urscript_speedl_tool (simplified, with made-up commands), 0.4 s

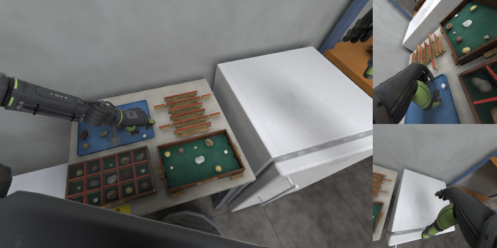R 345 217 316, 0 100 0, 20 0 98, 96, tips 15 -12 123, 21 106 124, 4 106 125, -13 107 122, -28 104 102. L -177 625 384, -2 99 11, -89 3 -46, 14, tips 17 -27 107, 17 -67 107, 6 -43 74, -10 -41 66, -21 -39 59. Base. Head 12 56. Camera 660, 0 83 56, 100 0 0

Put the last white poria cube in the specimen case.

right: speedl(in_tool([-0.001, 0.000, 0.000, 0.00, 0.00, 0.00]), a=5)
right: rq_move(0)
right: set_thumb([0.000, 0.000, 0.000])
right: set_index([0.000, 0.000, 0.000])
right: set_middle([0.000, 0.000, 0.000])
right: set_ring([0.000, 0.000, 0.000])
right: set_little([0.000, 0.000, 0.000])
left: speedl(in_tool([0.016, 0.003, 0.028, 0.00, 0.01, 0.01]), a=5)
left: rq_move(220)
left: set_thumb([0.000, 0.000, 0.000])
left: set_index([0.000, 0.000, 0.000])
left: set_middle([0.000, 0.000, 0.000])
left: set_ring([0.000, 0.000, 0.000])
left: set_little([0.000, 0.000, 0.000])
set_base([0.000, 0.000, 0.000])
set_head([0.00, 0.00])
